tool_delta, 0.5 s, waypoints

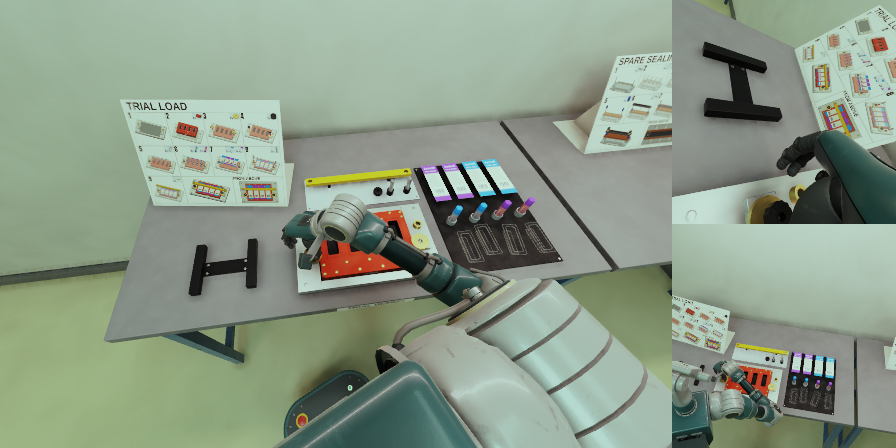R -83 597 323, 0 100 0, -85 0 53, 60, tips 15 8 124, 24 82 125, 7 83 125, -10 40 66, -22 40 58. Base. Head -30 56. Camera 1541, 0 83 56, 100 0 0

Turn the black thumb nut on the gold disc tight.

R500526499500499493492t499509500i500499499m500499500r500500500l501499501 B500500500 E501499
